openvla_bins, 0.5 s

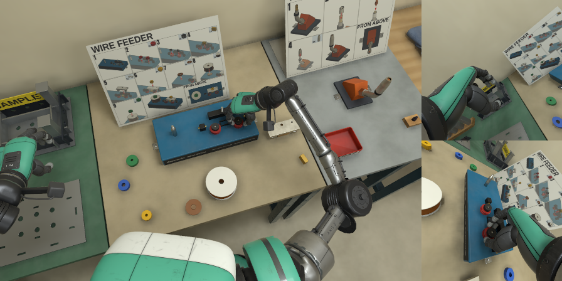R 95 -63 1014, 1 42 91, -97 -23 12, 28, tips 16 27 124, 23 68 125, 7 72 126, -10 40 66, -21 39 60. L -389 31 726, -5 5 100, 19 98 -4, 43, tips 15 -18 124, 24 -76 126, 6 -76 126, -10 -40 66, -22 -39 60. Camera 986, -3 -41 -91

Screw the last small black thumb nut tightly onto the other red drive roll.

127 125 130 128 128 128 74 128 128 128 128 128 128 128 128 128 128 128 128 128 128 128 130 127 129 128 128 128 116 128 128 128 128 128 128 128 128 128 128 128 128 128 128 128
